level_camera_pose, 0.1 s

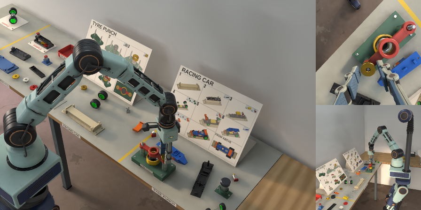R 56 1303 1142, 0 100 0, -34 0 94, 41. Base. Camera 1414, 1 67 74, 100 -2 0
R514826536500600500466500594041 B500500500

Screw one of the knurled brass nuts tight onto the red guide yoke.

R514826536500600500455500589041
